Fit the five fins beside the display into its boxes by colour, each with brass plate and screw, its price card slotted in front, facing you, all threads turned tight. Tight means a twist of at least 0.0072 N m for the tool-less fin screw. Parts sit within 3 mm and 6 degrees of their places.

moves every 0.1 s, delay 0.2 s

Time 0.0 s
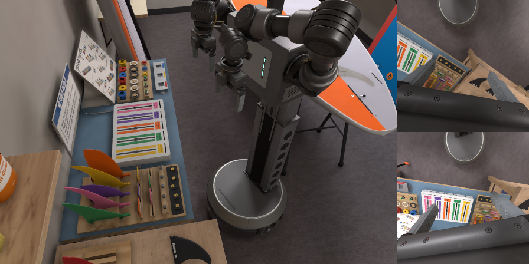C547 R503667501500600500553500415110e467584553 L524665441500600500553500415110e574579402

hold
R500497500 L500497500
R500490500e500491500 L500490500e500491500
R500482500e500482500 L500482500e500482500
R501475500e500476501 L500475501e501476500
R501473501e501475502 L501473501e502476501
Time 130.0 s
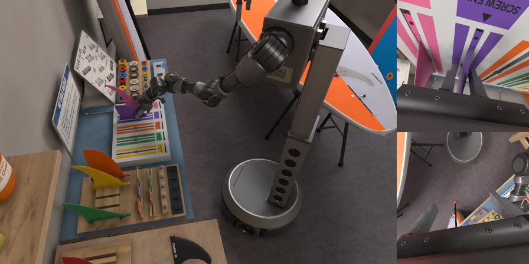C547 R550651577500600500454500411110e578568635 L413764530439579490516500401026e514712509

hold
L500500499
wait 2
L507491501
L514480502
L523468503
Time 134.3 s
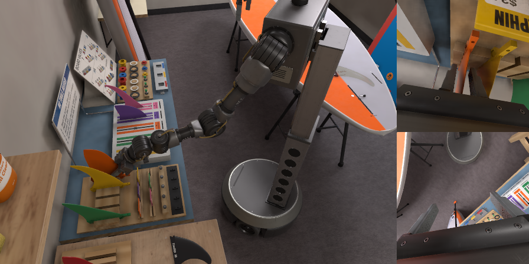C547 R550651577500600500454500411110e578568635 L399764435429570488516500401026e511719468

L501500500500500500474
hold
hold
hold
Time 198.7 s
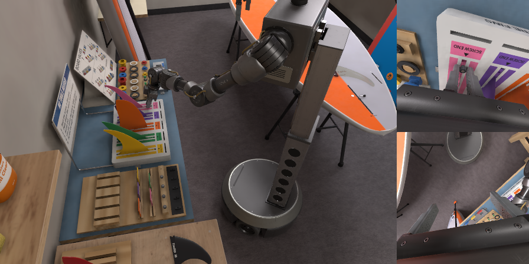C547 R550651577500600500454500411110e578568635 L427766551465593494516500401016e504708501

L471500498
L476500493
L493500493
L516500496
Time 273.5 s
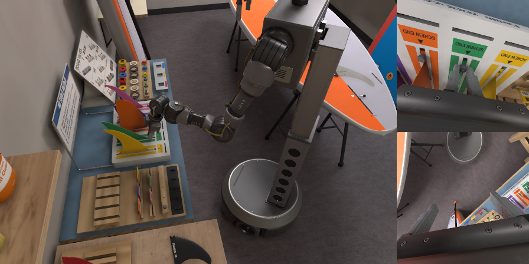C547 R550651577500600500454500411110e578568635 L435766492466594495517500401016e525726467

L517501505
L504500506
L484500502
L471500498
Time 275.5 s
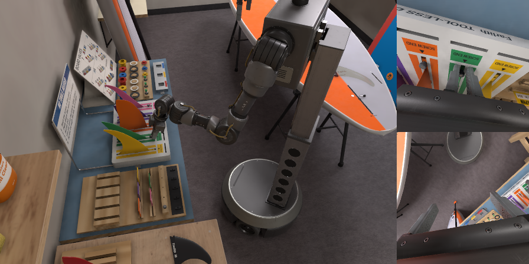C547 R551651577500600500454500411110e578568635 L440766493465593495517501401016e529727465

L477500493
L494500493
L516500497
L530499503
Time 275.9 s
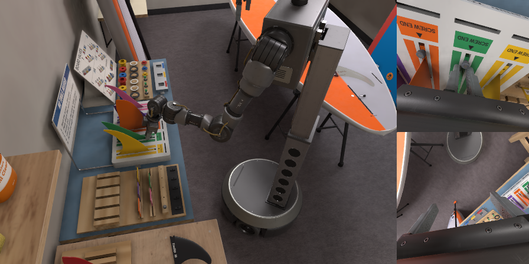C547 R550651577500600500454500411110e578568635 L431766492465594495517500401016e523725467

L524500507
L508500506
L485500502
L471500497
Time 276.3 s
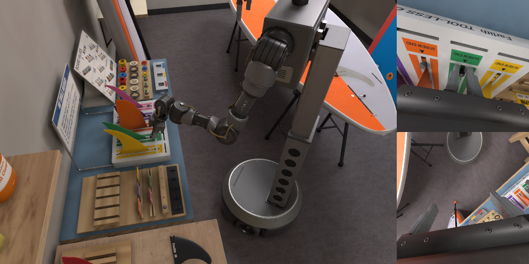C547 R551651577500600500454500411110e578568635 L440766493465593495517501401016e529727465

L476500494
L493500494
L516500497
L530499503
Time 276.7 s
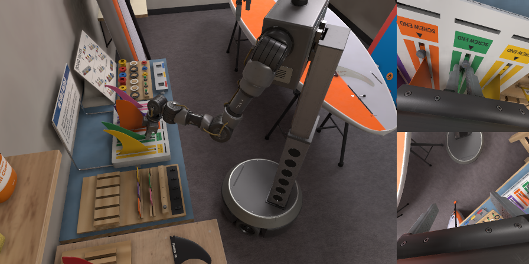C547 R550651577500600500454500411110e578568635 L432766491465594494517500401016e523725467

L525500506
L507500506
L484500502
L470500497
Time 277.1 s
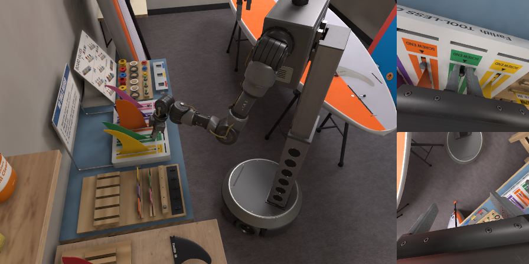C547 R551651577500600500454500411110e578568635 L440766493465593495517501401016e529727465

L476500494
L494500494
L517500497
L530499503
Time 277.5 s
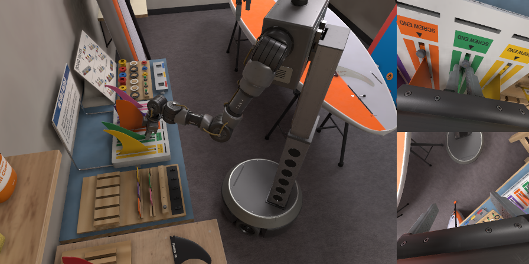C547 R550651577500600500454500411110e578568635 L431766492465594494517500401016e523725467

L524499506
L507500506
L484501502
L471501498
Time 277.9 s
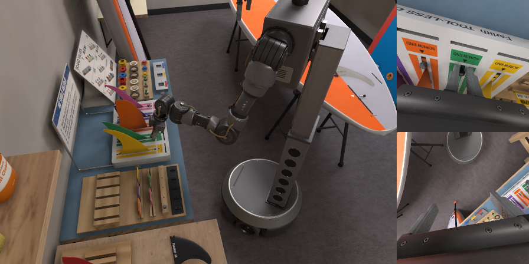C547 R551651577500600500454500411110e578568635 L440766493465593495517501401016e529727465

L476500494
L493500494
L516499497
L531498503
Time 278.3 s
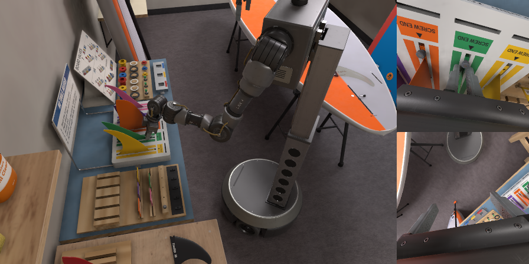C547 R550651577500600500454500411110e578568635 L431766492465594494517500401016e523725467

L525499507
L507500506
L484501502
L471501497
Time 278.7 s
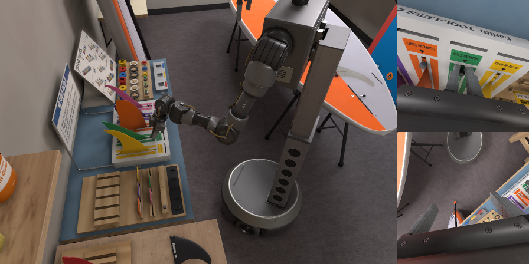C547 R551651577500600500454500411110e578568635 L440766493465593495517501401016e529727465

L476500494
L493500494
L514500497
L527499502
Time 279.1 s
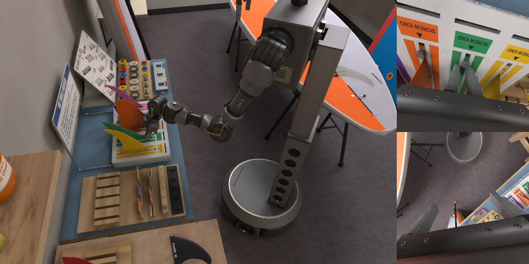C547 R550651577500600500454500411110e578568635 L431766492465594494517500401016e523725467

L522499506
L507500506
L488501503
L477501498
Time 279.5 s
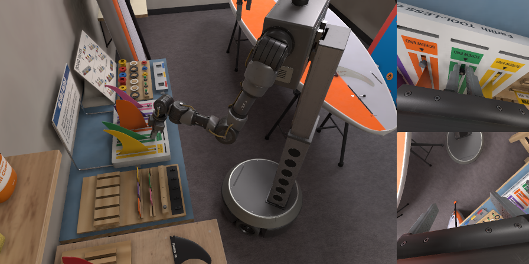C547 R551651577500600500454500411110e578568635 L439766493465593495517501401016e529727465

L482500495
L495499494
L512499497
L522499502
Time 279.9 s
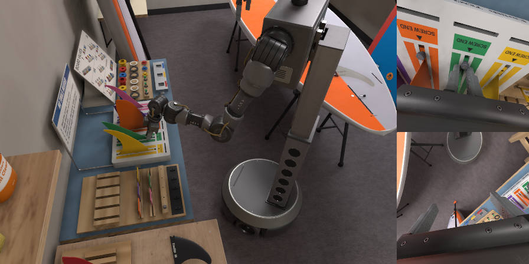C547 R550651577500600500454500411110e578568635 L433766492465594494517500401016e524726467

L519500505
L507500505
L489500502
L478501499
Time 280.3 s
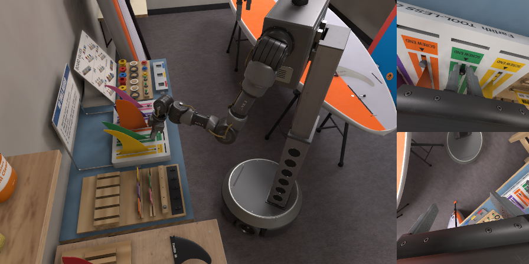C547 R550651577500600500454500411110e578568635 L439766493465593495517501401016e529727465

L481500495
L495500494
L512499497
L522499502
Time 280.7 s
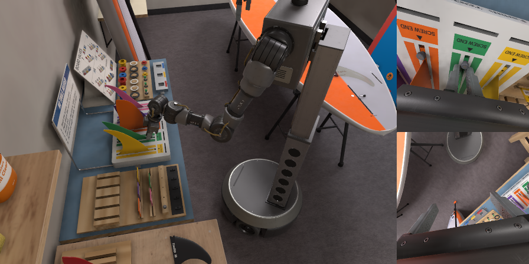C547 R550651577500600500454500411110e578568635 L433766492465594494517500401016e524725467

L519500504
L507500505
L494500503
L486501501
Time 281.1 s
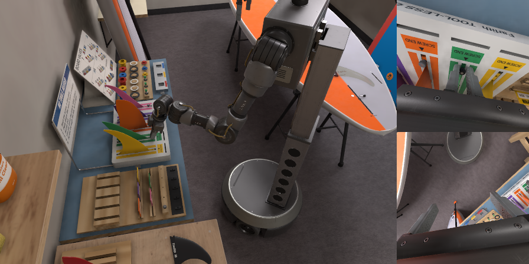C547 R550651577500600500454500411110e578568635 L439766493465593495517501401016e528727465

L488500500
L494500501
hold
hold
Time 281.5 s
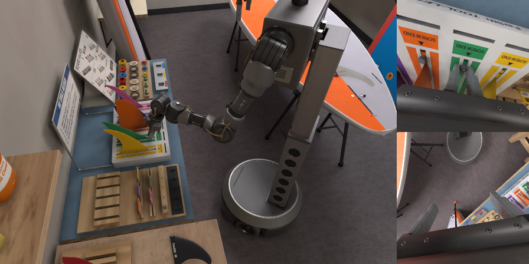C547 R550651577500600500454500411110e578568635 L435766493465594494517500401016e526726466

hold
L500500500
L500500499500500500494
hold
hold
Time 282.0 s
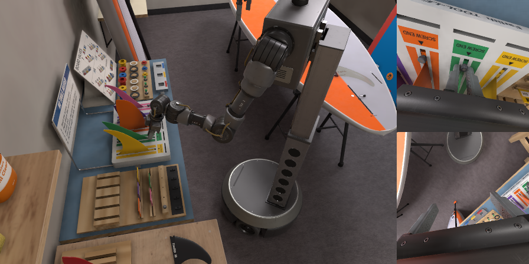C547 R550651577500600500454500411110e578568635 L435766493465594494517500401016e525726466

hold
L500500501500502500500
L500500501500508500496
L500500501500516501500e505502507
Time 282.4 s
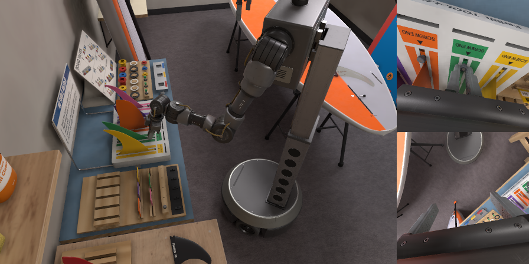C547 R550651577500600500454500411110e578568635 L435766492465594494517500401013e525726466

L500500501500520500500
L500500501500519500500
L501500501500512500500
hold
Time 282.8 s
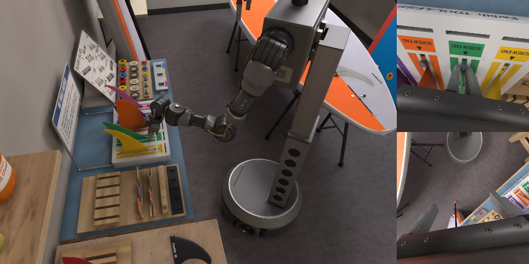C547 R550651577500600500454500411110e578568635 L435766493464593501499500400013e527727469

hold
L501500500500501500513
hold
hold
